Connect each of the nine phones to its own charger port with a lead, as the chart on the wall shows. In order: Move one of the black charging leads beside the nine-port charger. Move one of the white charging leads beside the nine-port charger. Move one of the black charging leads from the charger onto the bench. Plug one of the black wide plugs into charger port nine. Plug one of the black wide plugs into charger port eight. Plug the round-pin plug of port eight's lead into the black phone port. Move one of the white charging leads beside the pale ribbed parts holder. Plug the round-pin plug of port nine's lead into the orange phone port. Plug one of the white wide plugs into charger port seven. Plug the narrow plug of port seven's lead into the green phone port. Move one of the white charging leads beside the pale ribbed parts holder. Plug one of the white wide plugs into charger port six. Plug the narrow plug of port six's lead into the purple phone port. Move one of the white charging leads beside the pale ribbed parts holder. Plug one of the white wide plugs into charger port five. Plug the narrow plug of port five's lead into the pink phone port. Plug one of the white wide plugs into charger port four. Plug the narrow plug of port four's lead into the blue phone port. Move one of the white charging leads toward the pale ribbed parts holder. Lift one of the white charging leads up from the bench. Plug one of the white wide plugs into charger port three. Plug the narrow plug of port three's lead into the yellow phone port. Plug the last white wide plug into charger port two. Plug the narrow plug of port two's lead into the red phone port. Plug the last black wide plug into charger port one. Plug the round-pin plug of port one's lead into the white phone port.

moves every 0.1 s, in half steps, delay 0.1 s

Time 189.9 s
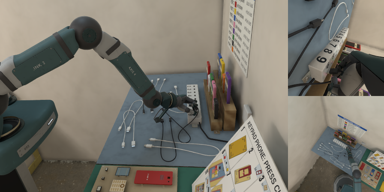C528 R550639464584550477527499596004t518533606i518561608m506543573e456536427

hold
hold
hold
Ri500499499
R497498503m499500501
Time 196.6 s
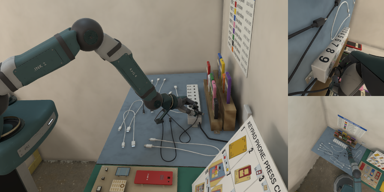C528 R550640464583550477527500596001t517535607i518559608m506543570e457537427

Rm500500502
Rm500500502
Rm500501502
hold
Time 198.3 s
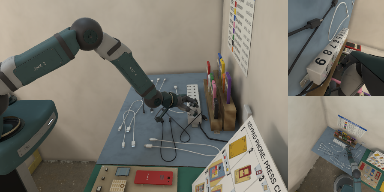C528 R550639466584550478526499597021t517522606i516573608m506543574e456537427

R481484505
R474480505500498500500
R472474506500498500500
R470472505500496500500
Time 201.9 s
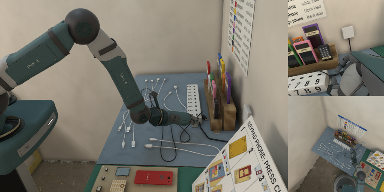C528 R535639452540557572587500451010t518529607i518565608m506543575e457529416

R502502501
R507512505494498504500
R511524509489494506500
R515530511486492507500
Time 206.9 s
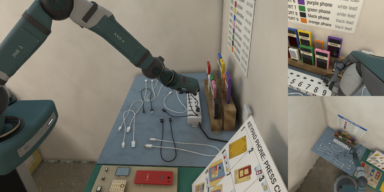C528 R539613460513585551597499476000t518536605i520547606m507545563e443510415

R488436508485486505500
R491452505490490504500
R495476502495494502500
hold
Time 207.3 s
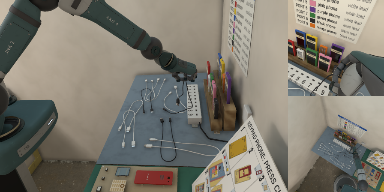C528 R536600461507590543599500485000t518536605i520547606m507545563e437504413

hold
hold
hold
hold
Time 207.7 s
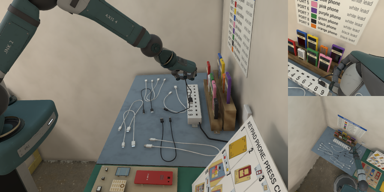C528 R536600461506590543599500486000t518536605i520547606m507545563e437503413

hold
hold
hold
hold
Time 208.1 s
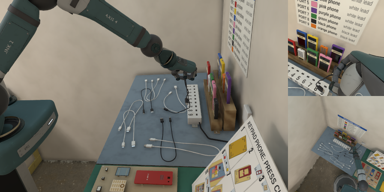C528 R536600461506590543599500486000t518536605i520547606m507545563e437503413

hold
hold
hold
hold
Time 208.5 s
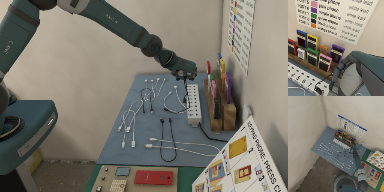C528 R536600461506590543599500486000t518536605i520547606m507545563e437503413

hold
hold
hold
hold
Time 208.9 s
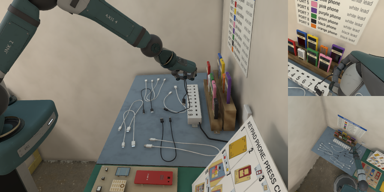C528 R536600461506590543599500486000t518536605i520547606m507545563e437503413

hold
hold
R477508493498498499500
R451518487496494500500
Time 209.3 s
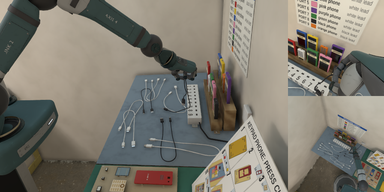C528 R536600461506590543599500486000t518536605i520547606m507545563e437503413

R431522483494492500500
R428524481493492501500
R426526480493490501500
R425526482493490501500
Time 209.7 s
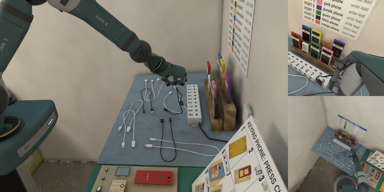C528 R524604458504592540600499490000t518536605i520547606m507545563e432499411

R425526482493490501500
R425526482493490501500
R425526482493490501500
R427528483493490501500
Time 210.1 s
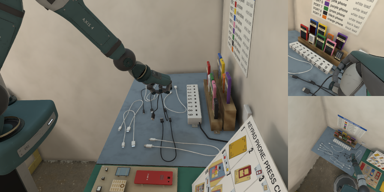C528 R509609454502594535600499497000t518536605i520547606m507545563e426495410

R439530486491490501500
R452534491493490501500
R471534497493490501500
R487534501493492501500
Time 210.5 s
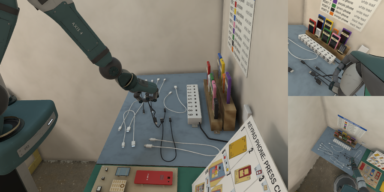C528 R496616450499595530600499504000t518536605i520547606m507545563e423494410

R500534504494492500500
R510534508496494500500
R516534509496494500500
R521532511496494500500
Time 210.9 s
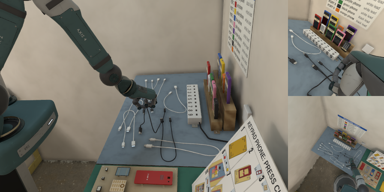C528 R495623451497597526600500510000t518536605i520547606m507545563e428497412

R527530513496494498500
R531528515496494498500
R533528514496496498500
R533528514496496498500
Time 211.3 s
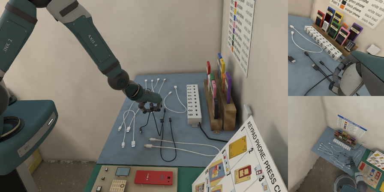C528 R500629453497597523599500514000t518536605i520547606m507545563e435502416

R533528514496496498500
R531528513496496498500
R531528513496496498500
R531530513496496498500
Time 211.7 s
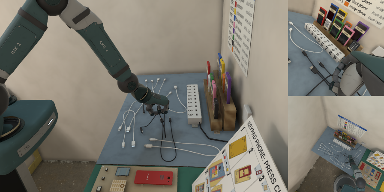C528 R507635456496598520599500517000t518536605i520547606m507545563e441509418

R530532512496496498500
R527532513498496499500
R527532513498496499500
R530532512496496498500
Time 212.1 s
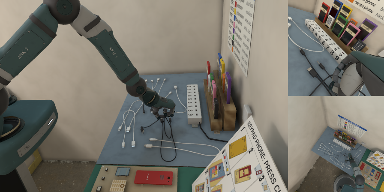C528 R513642459496598517598500520000t518536605i520547606m507545563e446516421

R530532512496496498500
R528530511498496499500
R517520507
hold
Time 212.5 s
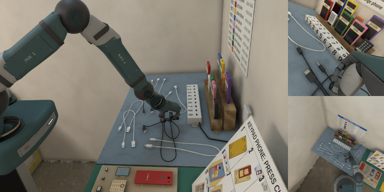C528 R519649462496599515597501523000t518536605i520547606m507545563e451523423

hold
hold
hold
hold
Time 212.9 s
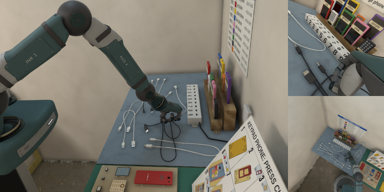C528 R520649462496599515597500523000t518536605i520547606m507545563e451524423

hold
hold
hold
hold
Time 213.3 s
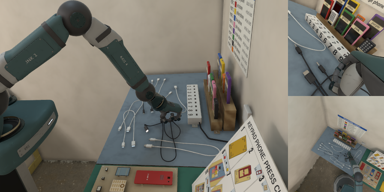C528 R520649462496599515597500523000t518536605i520547606m507545563e451524423

hold
Rt500502500i500501499m500500502
Rt500497501i498510501m500500504
Rt500493501i498516501m500498508
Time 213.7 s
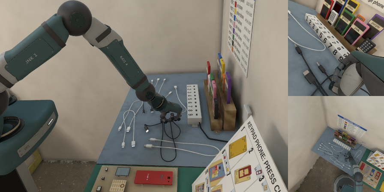C528 R520649462496599515597500523000t518536605i520547606m507545563e451524423

Rt500493501i498516501m500499509
Ri499510501
Ri499503500
Rm500500502
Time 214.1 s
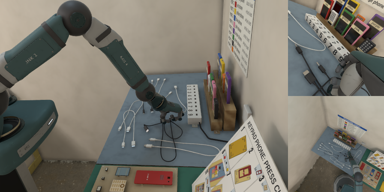C528 R520649462496599515597500523009t517530606i518565608m507543573e451524423

R500498500
R500490500
R500478500
R500464500
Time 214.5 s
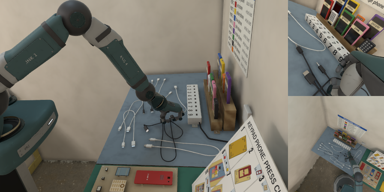C528 R520649462496599515597500523010t517529606i518565607m507543574e451524423

R500456500498498499500
R496458500490488503500
R491466501481476505500
R488480504468462509500
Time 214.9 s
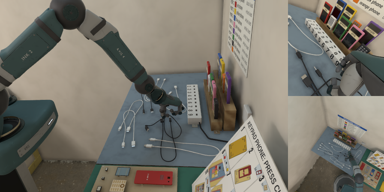C528 R519641462496599512596501526010t517529606i518565607m507543574e448518422

R483494504463450511500
R483504504461444512500
R481506503462440514500
R481504505463438515500
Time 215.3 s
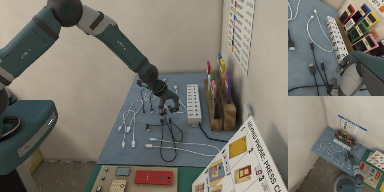C528 R516639461490598485583517554010t517529606i518565607m507543574e446518423

R481504505467438517500
R481504505469438518500
R481504505473436519500
R481506505475434518500
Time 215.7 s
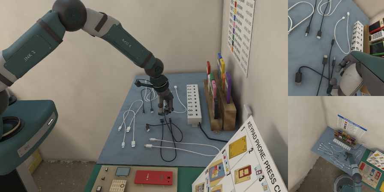C528 R512640461492590458549541577010t517529606i518565607m507543574e448522427

R481506505478434521500
R479506504480434522500
R480506502482434523500
R480506502486434524500
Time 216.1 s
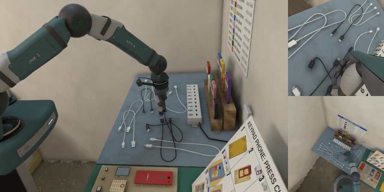C528 R509640461503582442504558582010t517529606i518565607m507543574e449528431

R480506502487436527500
R480504502489436528500
R480504502492436531500
R478506502493436532500
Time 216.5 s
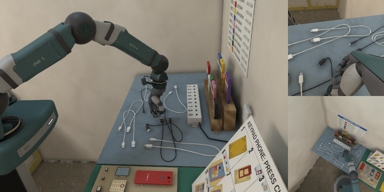C528 R505641462517578440457561567010t517529606i518565607m507543574e450534435

R477506503497436533500
R477506503498436536500
R478506502501438539500
R478506502503440540500
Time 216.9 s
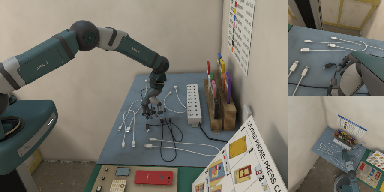C528 R501642463524582448419547536010t517529606i518565607m507543574e451541439

R478504502505442541500
R478504502507446542500
R480504502509450541500
R482504501509460536500
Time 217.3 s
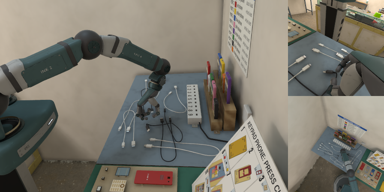C528 R496644463519590460402520499010t517529606i518565607m507543574e452550442

R487504501508470529500
R493502501504484517500
hold
R498500499500500500500
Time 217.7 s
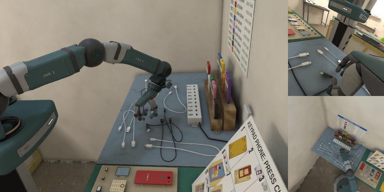C528 R493644464508595468403500477010t517529606i518565607m507543574e452556443

hold
hold
R495508487500502500500t500503500i500497500
R489514474500504500500t500502499i500498499m500500499
